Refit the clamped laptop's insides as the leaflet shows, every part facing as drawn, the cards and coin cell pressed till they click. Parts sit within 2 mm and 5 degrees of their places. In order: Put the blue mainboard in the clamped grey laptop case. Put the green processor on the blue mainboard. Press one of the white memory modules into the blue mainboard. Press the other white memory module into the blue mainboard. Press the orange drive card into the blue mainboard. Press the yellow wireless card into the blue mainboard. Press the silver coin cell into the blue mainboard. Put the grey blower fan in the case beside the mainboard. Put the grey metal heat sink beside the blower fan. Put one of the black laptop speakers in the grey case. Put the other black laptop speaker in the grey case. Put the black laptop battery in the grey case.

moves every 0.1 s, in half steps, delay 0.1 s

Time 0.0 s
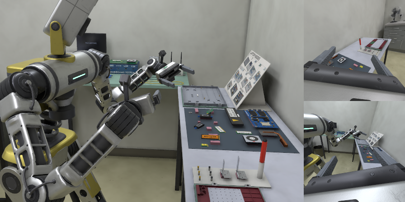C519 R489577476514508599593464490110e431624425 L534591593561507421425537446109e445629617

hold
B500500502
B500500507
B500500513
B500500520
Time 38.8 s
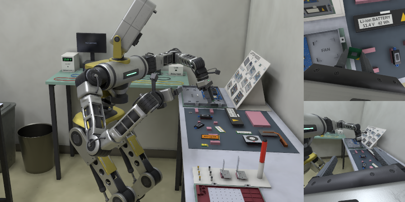C519 R516602577538508592587464467110e447649541 L581643670535592482453501412036e531597746

L511500550510536511500e482506510
L512500551510538511500e487506506
L512502551511538509500
L512502551511536509500
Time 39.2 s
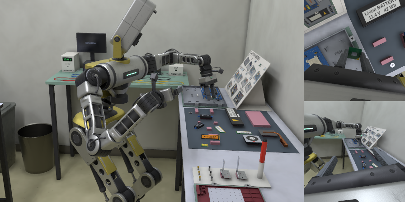C519 R516602577538508592587464467110e447649542 L584642681522595479431501428036e526598748

L513500549512536508500
L513500549512538508500
L513500549513538506500
L513500549513536506500
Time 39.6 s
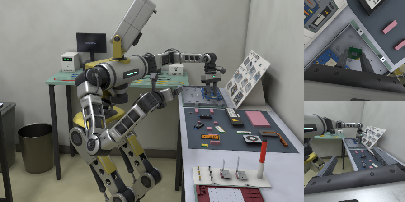C519 R516602577538508592587464467110e447648542 L586643692511598482414501450036e526598748

L511500550514536504500
L511500550512536503500
L512500548512536503500
L513500546512534503500
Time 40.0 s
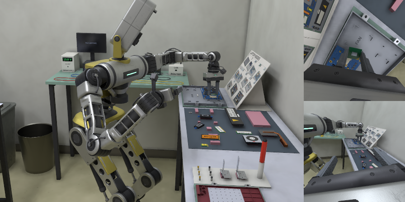C519 R516602577538508592587464467110e447648542 L589643702504599489403501475036e527597748

L512502541513530502500
L508502536512526500500
L506510528507520500500
L506520520506516499500
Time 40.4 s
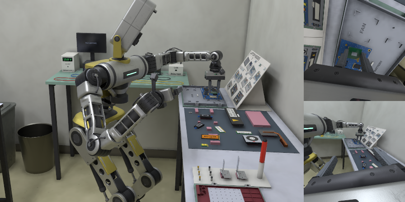C519 R516602577538508592587464467110e447648542 L591643711500600498400500497036e528597747

L504524512
L501520506
L499514502500500500500
L500508500
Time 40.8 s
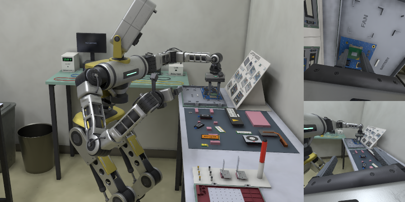C519 R516602577538508592587464467110e447648542 L592647714501600500400501505036e528597748

hold
hold
hold
L498502499
L498504499
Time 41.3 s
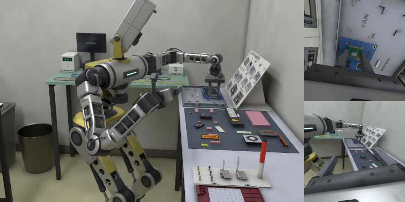C519 R516602577538508592587464467110e447648542 L592648714501600500400501505036e528597748

L500506500
L500506500
L500504500
L500504500
